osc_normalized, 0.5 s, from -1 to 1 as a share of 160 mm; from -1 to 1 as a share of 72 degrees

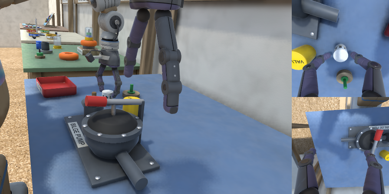R 335 -226 221, 0 0 -100, 0 100 0, 126, tips 0 -74 146, 0 74 147. L 396 216 50, 0 0 -100, -40 92 0, 52, tips 0 35 146, 0 -34 146. Base. Camera 210 -495 305, 40 85 -34, 91 -39 10

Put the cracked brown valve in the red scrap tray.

[0.000, 0.000, 0.000, 0.000, 0.000, 0.000, -1.00, 0.000, 0.000, 0.000, 0.000, 0.000, 0.000, -0.118, -0.220, 0.391, -0.001, -0.002, 0.014, 0.16, 0.000, 0.000, 0.000, 0.000, 0.000, 0.000, 0.000, 0.000, 0.000]
